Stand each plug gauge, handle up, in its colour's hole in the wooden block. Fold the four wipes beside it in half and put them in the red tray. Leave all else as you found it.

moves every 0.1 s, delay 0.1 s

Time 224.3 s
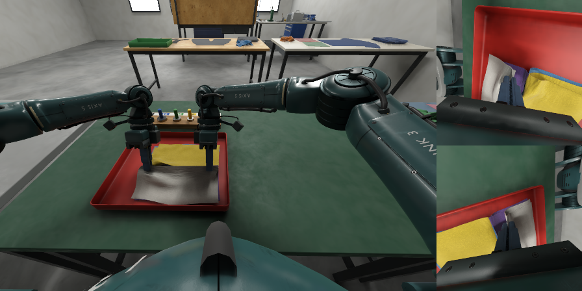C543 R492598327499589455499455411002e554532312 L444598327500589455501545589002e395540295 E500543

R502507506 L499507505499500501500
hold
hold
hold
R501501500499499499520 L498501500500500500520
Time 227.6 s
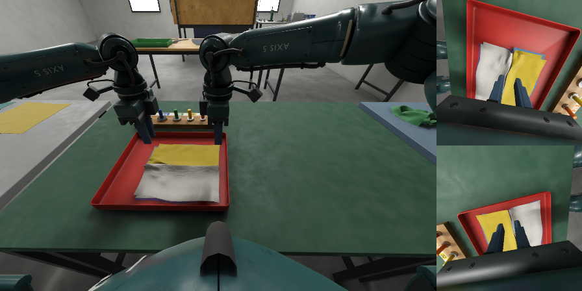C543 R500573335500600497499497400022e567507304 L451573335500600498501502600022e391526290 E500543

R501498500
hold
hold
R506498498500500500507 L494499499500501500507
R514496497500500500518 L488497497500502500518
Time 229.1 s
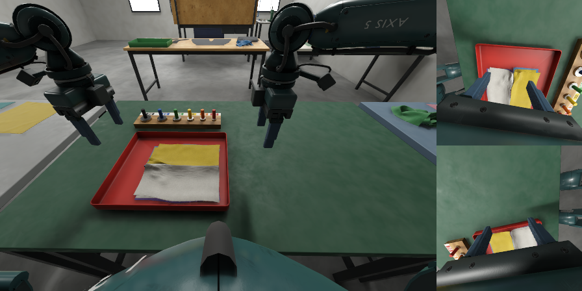C543 R531563328500600500499500400082e596503291 L427563329501600500518500598082e378527274 E500543

R530492493 L475492494500505500500
R530492493500500499512e521501481 L475492495500504500513e492499485
R530491493e520501480 L474491495500504500500
R529492493500500500507e519505481 L475492494500505500508
R524493494 L480494495500504500500
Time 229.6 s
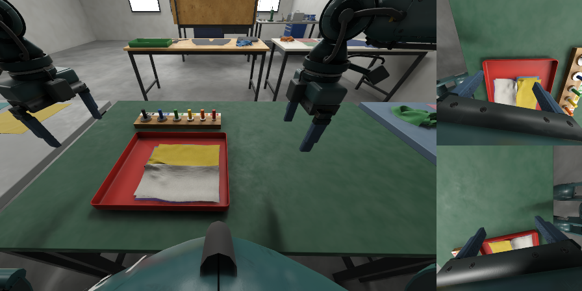C543 R549558323500600500499500400109e612506278 L411557325500600501528499596109e372528264 E500543

R517495496 L486495497500502500500
R509498498
L498500500
hold
hold
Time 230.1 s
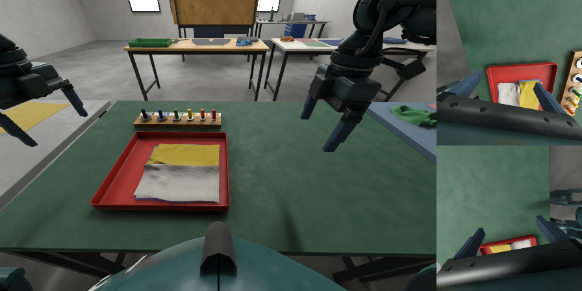C543 R556556322500600500499500400110e615507275 L406556324501600501530499595110e371528262 E500543

hold
hold
hold
hold
hold
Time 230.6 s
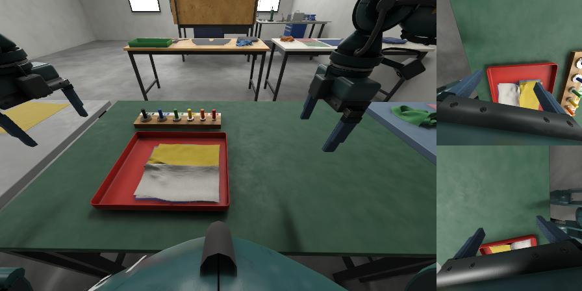C543 R556556322500600500498500400110e615507275 L406556324500600500530499595110e372528262 E500543

hold
hold
hold
hold
hold
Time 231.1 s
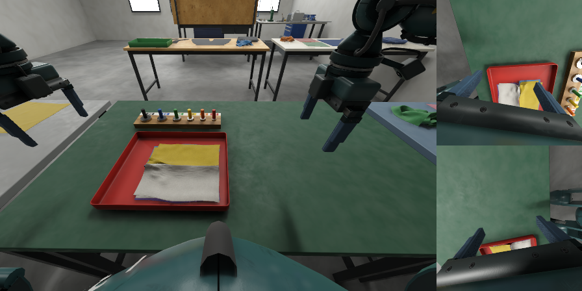C543 R556556322500600500498500400110e615507275 L406556324500600500530499595110e372528262 E500543

done
